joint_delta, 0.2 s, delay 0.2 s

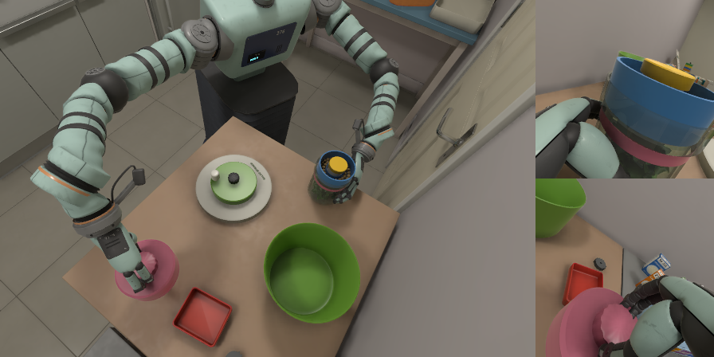R joints 81 89 -46 56 118 -85 16, 603 -586 156, -1 0 -100, 100 -7 -1, 41, tips 13 14 104, 18 67 105, 3 67 105. L joints 80 33 -56 78 105 -32 54, 615 -107 49, -29 -86 -42, -95 32 0, 81, tips 13 16 100, 17 -95 101, 3 -93 104. Torso joints 143. Base. Camera 811 -493 687, -39 33 -86, 54 84 8

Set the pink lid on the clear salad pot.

R595464530512576350476485t502527493i499482497m501491498 L501500499501499500502500t500496502i501498498m500502501 B500500500
